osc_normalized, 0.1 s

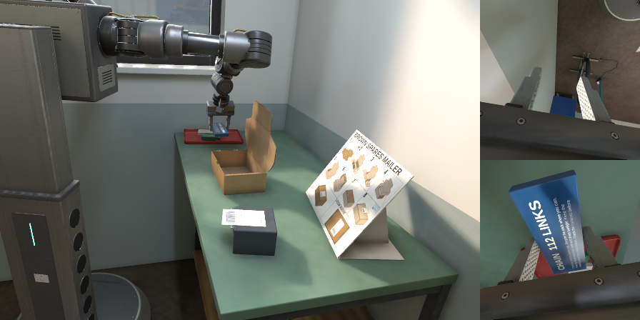R 379 -505 980, 28 5 -96, -27 96 -3, 59. L 364 68 1123, 0 42 -91, -98 -16 -8, 50. Base. Camera -993 -642 1407, 92 3 -38, 5 -100 6

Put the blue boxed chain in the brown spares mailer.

[-0.140, -0.037, -0.002, -0.014, 0.003, 0.009, -0.03, 0.000, 0.000, 0.000, 0.000, 0.000, 0.000, 0.09, 0.000, 0.000, 0.000]
